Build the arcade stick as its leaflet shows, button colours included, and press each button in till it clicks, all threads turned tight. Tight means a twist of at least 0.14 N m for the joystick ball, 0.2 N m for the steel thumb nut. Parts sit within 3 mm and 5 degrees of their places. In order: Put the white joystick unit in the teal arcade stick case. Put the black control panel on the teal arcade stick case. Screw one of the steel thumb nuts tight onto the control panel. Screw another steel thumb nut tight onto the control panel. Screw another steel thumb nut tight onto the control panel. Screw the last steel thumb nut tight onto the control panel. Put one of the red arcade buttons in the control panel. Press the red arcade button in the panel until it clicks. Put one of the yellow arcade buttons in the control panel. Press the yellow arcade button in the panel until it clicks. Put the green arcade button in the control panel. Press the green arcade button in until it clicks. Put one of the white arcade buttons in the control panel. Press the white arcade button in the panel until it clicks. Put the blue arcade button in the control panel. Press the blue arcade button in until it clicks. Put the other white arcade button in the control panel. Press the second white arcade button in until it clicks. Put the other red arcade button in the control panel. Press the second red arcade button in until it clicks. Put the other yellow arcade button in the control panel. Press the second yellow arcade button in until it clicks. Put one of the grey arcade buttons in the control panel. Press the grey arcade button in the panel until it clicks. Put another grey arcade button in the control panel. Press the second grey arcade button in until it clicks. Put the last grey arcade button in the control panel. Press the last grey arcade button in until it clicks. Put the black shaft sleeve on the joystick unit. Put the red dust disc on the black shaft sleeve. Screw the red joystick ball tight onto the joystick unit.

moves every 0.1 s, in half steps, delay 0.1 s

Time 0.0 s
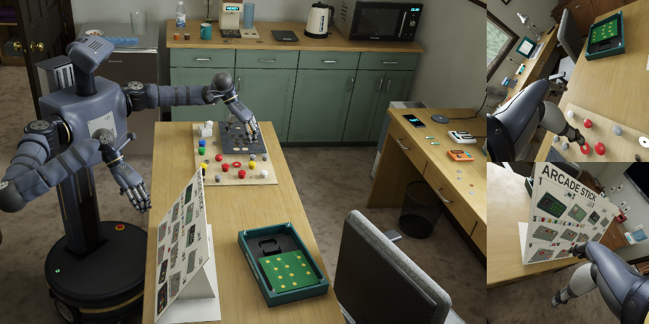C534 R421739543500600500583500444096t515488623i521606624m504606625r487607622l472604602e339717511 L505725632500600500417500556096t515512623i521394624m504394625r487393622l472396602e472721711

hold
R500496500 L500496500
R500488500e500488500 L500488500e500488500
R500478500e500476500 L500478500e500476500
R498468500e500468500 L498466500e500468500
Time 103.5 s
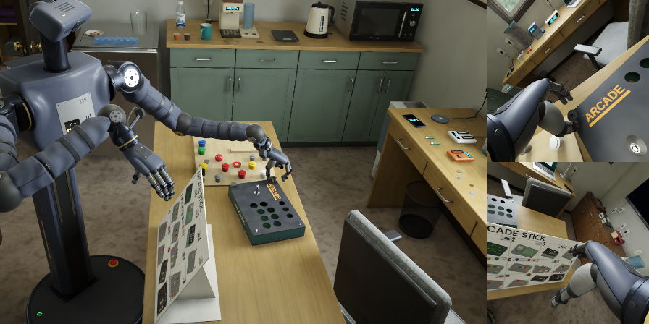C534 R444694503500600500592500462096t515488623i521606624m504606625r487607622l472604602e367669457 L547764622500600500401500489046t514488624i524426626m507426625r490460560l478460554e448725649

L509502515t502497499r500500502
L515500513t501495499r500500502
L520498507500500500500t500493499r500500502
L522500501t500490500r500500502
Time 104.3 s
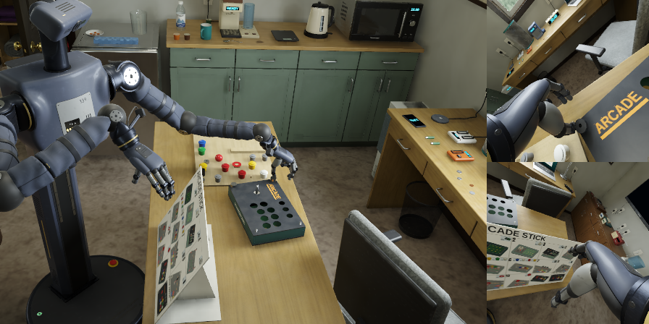C534 R445694504500600500592500462096t515488623i521606624m504606625r487607622l472604602e367669457 L553764625500600500401500489042t509483624i524426626m507426625r490460565l479461559e452723647

L495502476t509496500
L489502479t508501501
L483502485t506505501
L479504491t504508501
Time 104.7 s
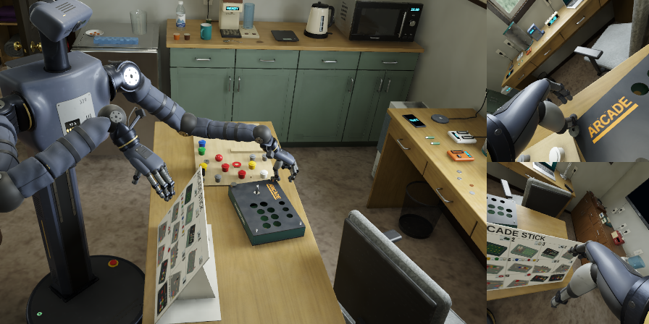C534 R445694503500600500592500461096t515488623i521606624m504606625r487607622l472604602e367669457 L552764621500600500401500489032t518473623i524426626m507426625r490460566l479461559e452723645

L478502499t500510501
R500498502 L479500509t497512501
L481502515t494512501
L487502519t492510501
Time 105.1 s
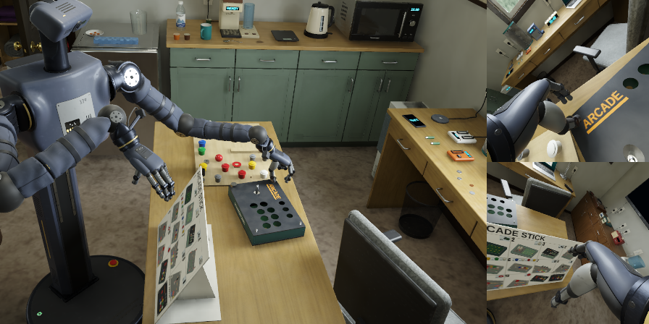C534 R445694503500600500592500461096t515488623i521606624m504606625r487607622l472604602e367669457 L548764620500600500401500488039t523480624i524426626m507426625r490460566l479461559e450725647

R500500502 L495500522t491507500
L503498522t491502500
L511500517t494499500
L515500509t496497500
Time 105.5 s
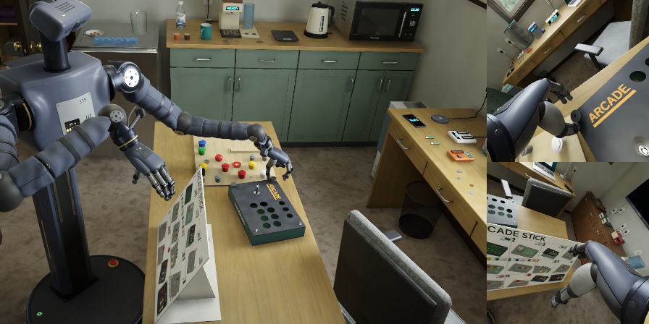C534 R445694503500600500592500462096t515488623i521606624m504606625r487607622l472604602e367669457 L547765625500600500401500488049t514489624i524426626m507426625r490460566l479461559e448725650

R498500498 L518500501t501494500
L520498497t503492500
L518498493t505491500
L517500487t507491500
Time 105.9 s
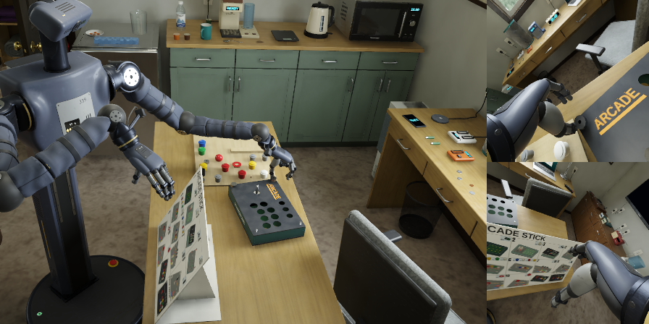C534 R444694503500600500592500462096t515488623i521606624m504606625r487607622l472604602e367669457 L551765625500600500401500488046t510487624i524426626m507426625r490460566l479461559e450723648

L511500481t508492500
L505500476t509494500
L495502476t509498500
L487502479t508503500
